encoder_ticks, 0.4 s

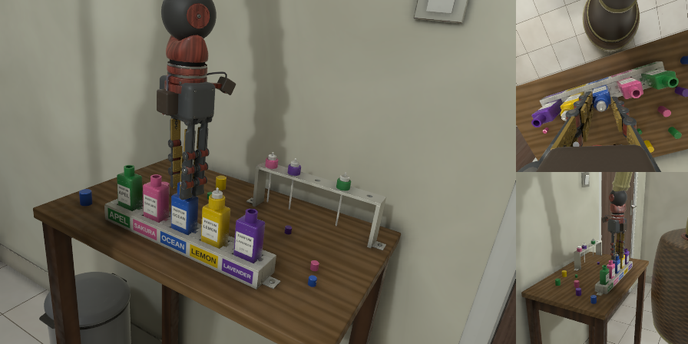R joints 13 21 40 100 1 19 166, 492 -103 130, 0 0 -100, -2 100 0, 36. Torso joints 400. Base. Camera 110 -671 433, 65 66 -38, 73 -68 9
2194,2291,2508,3181,2056,2259,3932,36,400,0,0,2048

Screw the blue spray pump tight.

2194,2290,2511,3182,2052,2253,3817,36,400,0,0,2048
